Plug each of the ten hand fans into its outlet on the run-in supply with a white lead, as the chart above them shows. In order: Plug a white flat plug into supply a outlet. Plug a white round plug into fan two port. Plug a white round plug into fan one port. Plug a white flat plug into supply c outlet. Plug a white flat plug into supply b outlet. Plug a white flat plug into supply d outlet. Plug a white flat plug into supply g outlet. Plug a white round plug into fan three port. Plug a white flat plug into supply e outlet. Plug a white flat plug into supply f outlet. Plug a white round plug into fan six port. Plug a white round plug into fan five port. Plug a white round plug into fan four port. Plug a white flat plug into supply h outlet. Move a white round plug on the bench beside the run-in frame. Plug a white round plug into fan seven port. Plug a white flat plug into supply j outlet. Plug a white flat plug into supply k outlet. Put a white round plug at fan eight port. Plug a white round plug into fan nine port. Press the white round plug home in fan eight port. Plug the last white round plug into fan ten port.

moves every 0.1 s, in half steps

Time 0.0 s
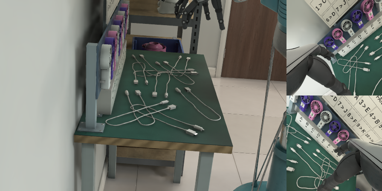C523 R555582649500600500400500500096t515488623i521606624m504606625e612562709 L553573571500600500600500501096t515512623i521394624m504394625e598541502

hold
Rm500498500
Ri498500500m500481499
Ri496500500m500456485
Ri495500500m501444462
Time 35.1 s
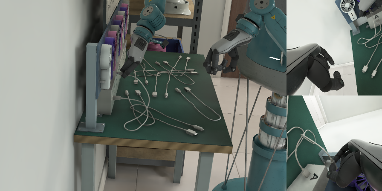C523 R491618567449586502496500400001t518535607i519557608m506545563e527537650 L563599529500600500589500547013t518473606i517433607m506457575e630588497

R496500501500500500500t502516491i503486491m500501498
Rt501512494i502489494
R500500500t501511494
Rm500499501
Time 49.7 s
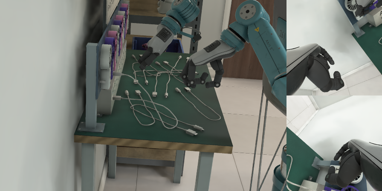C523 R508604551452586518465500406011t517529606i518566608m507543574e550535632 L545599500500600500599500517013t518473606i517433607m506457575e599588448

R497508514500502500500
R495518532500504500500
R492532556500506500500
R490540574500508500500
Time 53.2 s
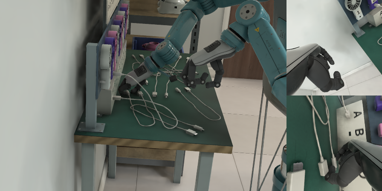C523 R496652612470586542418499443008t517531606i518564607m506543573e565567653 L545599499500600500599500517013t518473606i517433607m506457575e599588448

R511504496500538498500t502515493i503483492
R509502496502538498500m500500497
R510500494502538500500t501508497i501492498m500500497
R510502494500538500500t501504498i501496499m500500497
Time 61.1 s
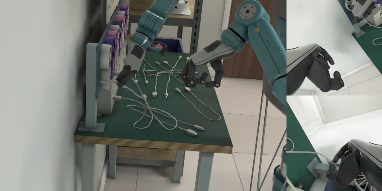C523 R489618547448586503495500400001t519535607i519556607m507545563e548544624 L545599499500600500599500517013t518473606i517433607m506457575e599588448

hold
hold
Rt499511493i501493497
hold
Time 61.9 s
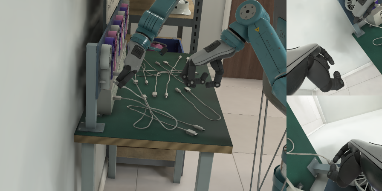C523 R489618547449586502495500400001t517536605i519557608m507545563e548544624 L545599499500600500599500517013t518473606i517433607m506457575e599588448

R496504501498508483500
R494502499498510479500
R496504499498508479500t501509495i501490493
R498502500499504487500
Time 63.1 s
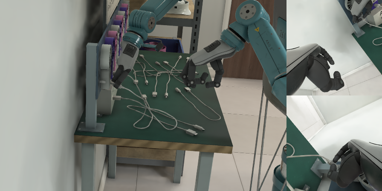C523 R488619547463593504488499401001t517535605i518557608m507545563e547547621 L545599499500600500599500517013t518473606i517433607m506457575e599588448

R496500499
R494498499t502509496
hold
R496498501
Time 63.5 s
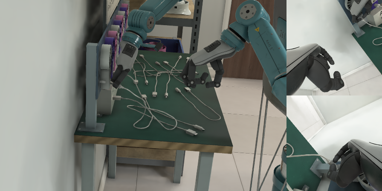C523 R487619547463593504488500401001t518535606i518557608m507545563e547547620 L545599499500600500599500517013t518473606i517433607m506457575e599588448

Rt501512494i502489493
R498500502t501514492i503487491
Rt502517490i504485490
Rt502520488i504482488
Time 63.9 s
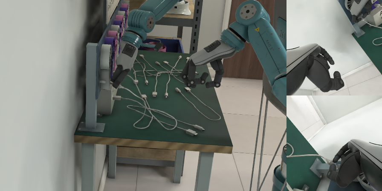C523 R487619547463593504488500401001t518535606i519557607m507545563e547547620 L545599499500600500599500517013t518473606i517433607m506457575e599588448

R498496502t503522486i505481486
R498492502
R496490501t503524483i505480486
R496488501i504482489
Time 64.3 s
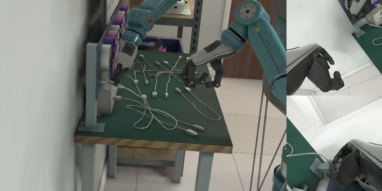C523 R486617547463593504488499401000t519538606i520549602m507545563e547547621 L545599499500600500599500517013t518473606i517433607m506457575e599588448

R496490501
R498498502t502521486i503486493
R496500501t499500502i499503505m500498512
R496500501t499502502i499501503
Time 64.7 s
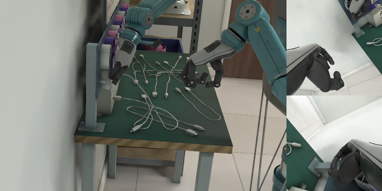C523 R485617547463593504488499401000t518540606i520551606m507543568e547547621 L545599499500600500599500517013t518473606i517433607m506457575e599588448

R496500501t501507497i501495499m500499508
Rt502517488i503487491m500501499
Rt503522484i504482486m500500497
Rt503516488i503486489m500500497
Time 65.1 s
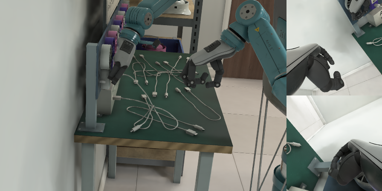C523 R485617547463593504488499401000t517542606i520551607m507544571e547547621 L545599499500600500599500517013t518473606i517433607m506457575e599588448

R505498503t503513490i503488491
R517492508500504500500t501503495i501498496m499500500
R533486517500508500500t500490500i499512500m499500502
R554484532500512500500t500484501i498519501m500499504
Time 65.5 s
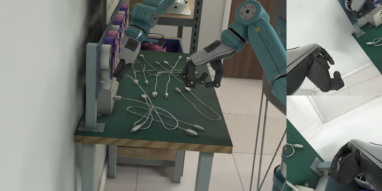C523 R490615550462593506484500401000t517537605i519556606m506543571e547543624 L545599499500600500599500517013t518473606i517433607m506457575e599588448

R567490550500516500500t500484503
R568502562500518500500m500500502
R565512569500518500500t499496500m500501501
R559520574500518500500t500499499
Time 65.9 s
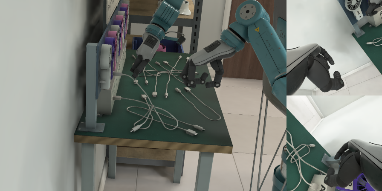C523 R504615564463592510472499404017t517524607i517570607m506543574e553539640 L545599499500600500599500517013t518473606i517433607m506457575e599588448

R555524576502518500500t500500499i500499500
R553526575502518500500t500501500
R551526575500518500500
R553528577500518500500
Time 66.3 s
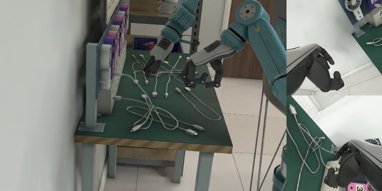C523 R514620578464592515461499408016t517525606i518569607m506544574e563546656 L545599499500600500599500517013t518473606i517433607m506457575e599588448

R554528579502518500500t500501500i500499500
R555526578502518500500
R549522568502516500500
R538516551500512500500
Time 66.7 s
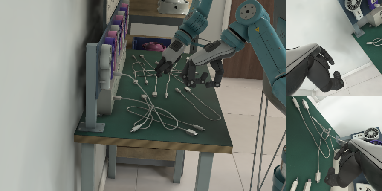C523 R525625595465592520449500414015t517526606i518568607m506544574e576550668 L545599499500600500599500517013t518473606i517433607m506457575e599588448

R524510530500508498500
R512506513
hold
R500500500
hold
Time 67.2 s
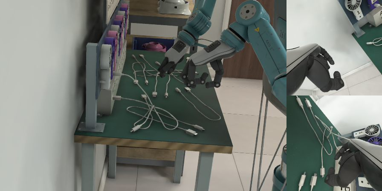C523 R529627599467592521446500416015t517526606i518568607m506544574e580550671 L545599499500600500599500517013t518473606i517433607m506457575e599588448

hold
hold
R498500500
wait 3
B500498497
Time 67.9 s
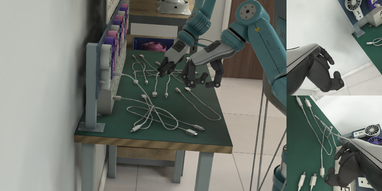C523 R528627599467592521447500416015t517526606i518568607m506544574e579550671 L545599499500600500599500517013t518473606i517433607m506457575e599588448

B501489484
B502477466
B503467452
B503462446
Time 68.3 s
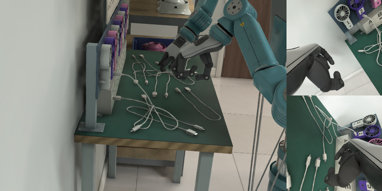C523 R531627618469592524439500421015t517526606i518568607m506544574e588550685 L538599518500600500600500508013t518473606i517433607m506457575e587588461

B503465450
B503474462
B502487481
hold
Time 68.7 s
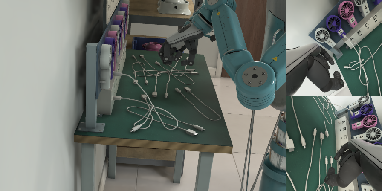C523 R537627644472592527430500428015t517526606i518568607m506544574e602550703 L532599543500600499600500496013t518473606i517433607m506457575e574588481

hold
hold
hold
hold
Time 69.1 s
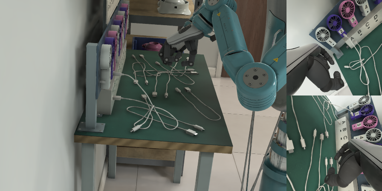C523 R536627642472592528430500428015t517526606i518568607m506544574e601550702 L532599542500600500600500496013t518473606i517433607m506457575e574588480

hold
L494508499498504500500t500499500i500501500
L488518499494512501500m500500499
L478532497487520501500t500496499i501504499m500500498
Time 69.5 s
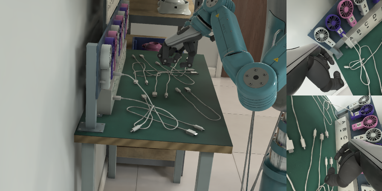C523 R536627642472592528430500428015t517526606i518568607m506544574e601550702 L531601542500600498600500492013t518473606i517434607m506457574e575588479

L469544493483528502500t500499500i500501500m500500499
L462548494483532504500t500496499i501503499m500500499
L462550494482532506500t499501501i499499501m500500501
L462548494482530506500
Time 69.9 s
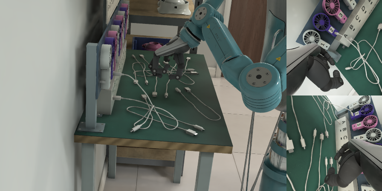C523 R536627642472592528430500428015t517526606i518568607m506544574e601550702 L523611540496599485596500471009t518470606i518436607m506457573e576587476

L464548494484530507500t500502501
L462548494484532509500i500499500
L462550494484532509500
L464550494485532511500
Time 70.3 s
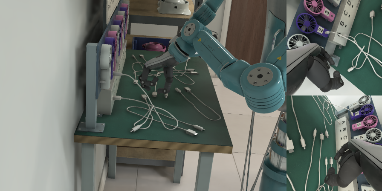C523 R536627642472592528430500428015t517526606i518568607m506544574e601550702 L515621538486596475587499450011t518472607i517434608m506457574e577586475

L466550495485532511500
L468550495487530512500
L470552496487530513500
L476556497487532513500
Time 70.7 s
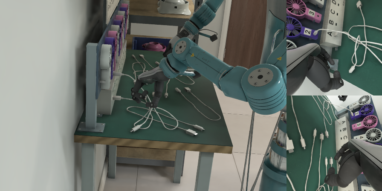C523 R536627642472592528430500428015t517526606i518568607m506544574e601550702 L508632537472591469573500432011t518472607i518434608m506457574e578587474

L480554496489530514500
L486542497492524510500
L492528498494516507500
L498514500
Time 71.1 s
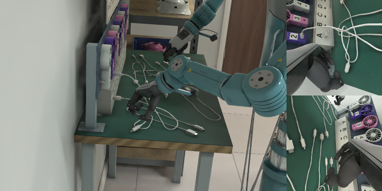C523 R536627642472592528430500428015t517526606i518568607m506544574e601550702 L504641536459586469560499420011t518472607i518434608m506457574e579588474

L500506500500502502500
hold
hold
L502508502497498505500
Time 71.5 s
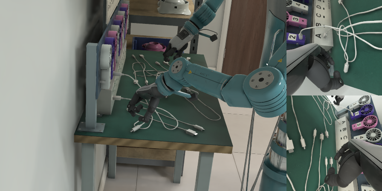C523 R536627642472592528430500428015t517526606i518568607m506544574e601550702 L504641536458586469559500419011t518472607i518434608m506457574e580588474

L502516502491494512500e506516511
L503526503486490519500
L501532504483490523500
L503534505486492519500
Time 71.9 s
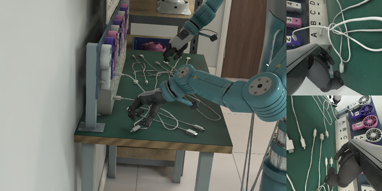C523 R536627642472592528430500428015t517526606i518568607m506544574e601550702 L504646537450577459563500423011t518472607i518434608m506457574e582594478

L503530505491494512500
L502522502
L500514500
hold
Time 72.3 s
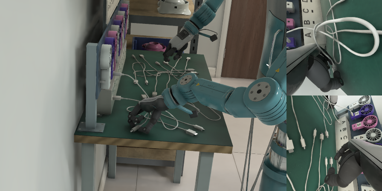C523 R536627642472592528430500428015t517526606i518568607m506544574e601550702 L504651537448572455565500424011t518472607i518434608m506457574e584597482

L500502500
hold
Lt500495500i501505500
hold
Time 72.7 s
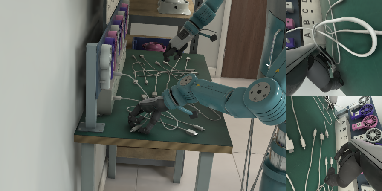C523 R536627642472592528430500428015t517526606i518568607m506544574e601550702 L504651537448572455565500424010t518471607i518435608m506457574e584597482

Li500505500
Lt500498500i500505500
Li500505500
Lt500499500i501505500
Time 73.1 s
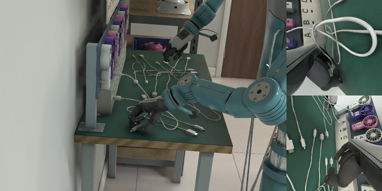C523 R536627642472592528430500428015t517526606i518568607m506544574e601550702 L504651537448572455565500424003t518467607i518441608m506457574e584597482

Lt500499500
Lt501494496i502507496m500500499
Lt502486492i503512491m500500497
Lt502485491i503514490
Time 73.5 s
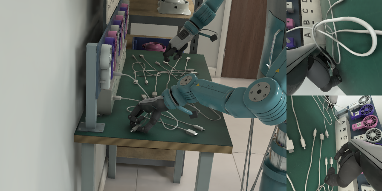C523 R536627642472592528430500428015t517526606i518568607m506544574e601550702 L504651537448572455565500424000t518465605i519444607m506457573e584597482

L498498500t501488494i502512493m500500497
L497492497t500493497i501506498m500500497
L490484490t500491496i501508497m500500497
L482478480500500498500t501488493i501510494m500500497
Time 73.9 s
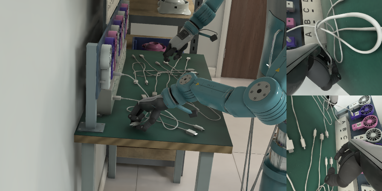C523 R536627642472592528430500428015t517526606i518568607m506544574e601550702 L503649536447572455565500424000t519460604i520450605m506456568e583596481

L474474468503500497500t501488493m500500497
L468474460505500495500t501486492i502512492m500500497
L468474460505502495500
L471472465506506493500m500499498
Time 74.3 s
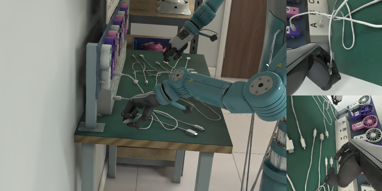C523 R536627642472592528430500428015t517526606i518568607m506544574e601550702 L497644529450575457565500424000t518460605i520450606m506456564e581591476

L480468477506514493500t502486492i503513492
L490462498506524493500t502485491i503514491
L499456516506532491500t502483489i503515489
L501452523506534491500t503479486i504518486
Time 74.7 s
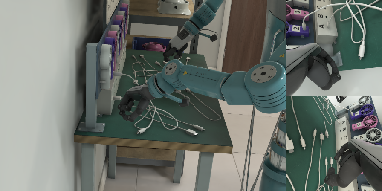C523 R536627642472592528430500428015t517526606i518568607m506544574e601550702 L494636528448579469552500415000t518460606i520450607m506455563e578582469

L503470515503522495500t503479485
L501490504t503479485i504519485
L502500500500502498500
L500500500i504518485m500499499
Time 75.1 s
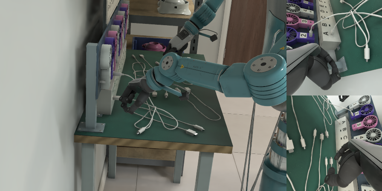C523 R536627642472592528430500428015t517526606i518568607m506544574e601550702 L495632530447581475543500410000t518459606i520450607m506455563e576578467

Lt502483488i503514489m500499497
L500500500t502487491i503511492
Lt501492494i502507495m500499497
L502502500500498500500t501494495i502504496
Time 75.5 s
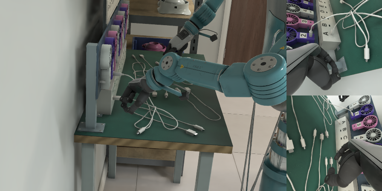C523 R536627642472592528430500428015t517526606i518568607m506544574e601550702 L495632530447581475543500410000t518460606i519450607m506454560e576578467

L511510505500490502500t500501498i501497499m500502503
L521516509498480502500t499510500i499487501m500502507
L526522510497472503500t499515501i497482502m500502513
L528526510497468503500t499513502
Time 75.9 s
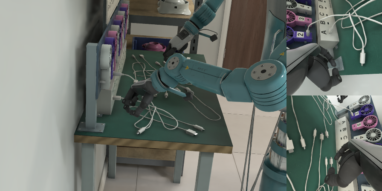C523 R536627642472592528430500428015t517526606i518568607m506544574e601550702 L498635531450580468554500416005t517467605i520439607m506456566e579584470

L530528513497466503500t500507501i498493501m500501507
L532526513497466503500t500501500m500500503
L532528511497466503500i499501500m500500502
L526530510497470503500t500499500
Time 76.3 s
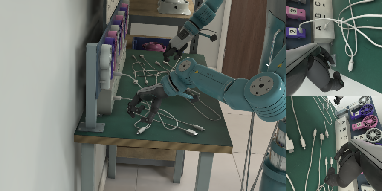C523 R536627642472592528430500428015t517526606i518568607m506544574e601550702 L505641533458579455573500432014t517473606i518432608m506457574e582593477

L517536506498480502500
L509540504498490502500i500501500
L504536501
L502530500t500499500
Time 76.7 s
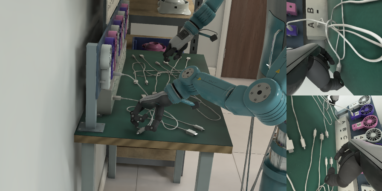C523 R536627642472592528430500428015t517526606i518568607m506544574e601550702 L508649534462578450580500440013t517473606i518433608m506457574e584598483

L500520500
L500512502
L500506500
Li500501500
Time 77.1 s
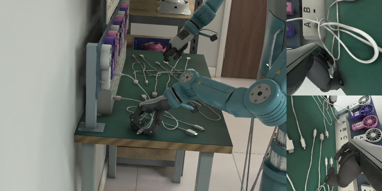C523 R536627642472592528430500428015t517526606i518568607m506544574e601550702 L508651534461578450580501440012t517472606i517434608m506457574e585599483

hold
Lt500497500i500504500
Lt501495500i501505500
hold
Li500505500
Li500505500
